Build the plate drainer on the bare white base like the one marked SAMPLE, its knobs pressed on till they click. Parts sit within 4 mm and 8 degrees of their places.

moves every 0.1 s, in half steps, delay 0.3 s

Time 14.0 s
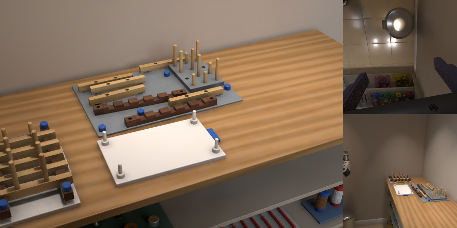C535 R491667312499600500418499442110e560651354

hold
R500498500
R500490500e500490500
R500480500e500478500
R500468500e500468500
R500460500e500462500
R500452500e499456498
R500448500e500452496
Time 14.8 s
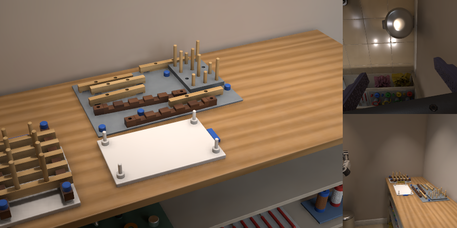C535 R491665313499600500418499442110e560649354

R500450500e500454496
R500458500e500458500
R500460500e501458502
R500458500e500458500
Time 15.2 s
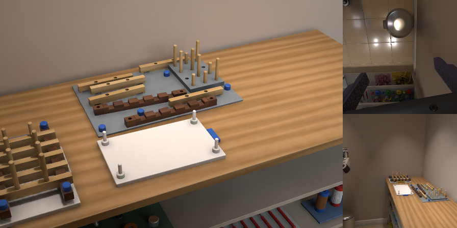C535 R491655313499600500419499442110e560641353

R500458500e500458500
R500458500e500458500
R500458500e500458500
R500460500e500460500
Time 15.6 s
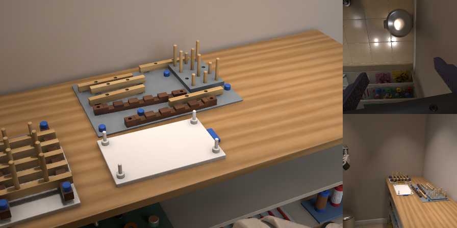C535 R492646313499600500418499442110e560632353

R500462500e500460500
R500462500e501460502
R500458500e500458500
R500456500e499458498
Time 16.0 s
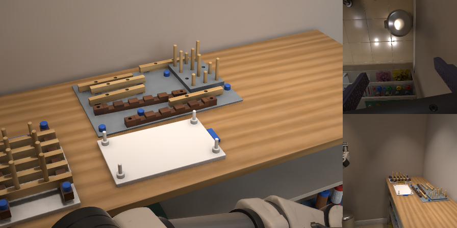C535 R492638312499600500418499442110e560623353

R500458500e500460500
R500460500e500460500
R500462500e499460503
R500458500e500456500
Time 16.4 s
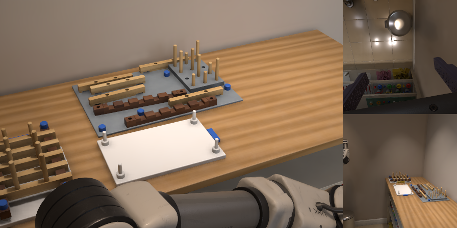C535 R492629313499600500418499442110e560615353

R500456500e500456500
R500456500e500456500
R500458500e498458501
R500460500e499458503
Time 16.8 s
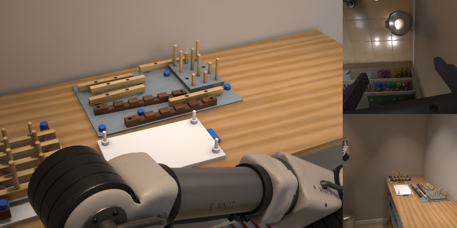C535 R492621312499600500419499442110e560606353

R500466500e500460504
R500476500e502468506
R500486500e499482503
hold
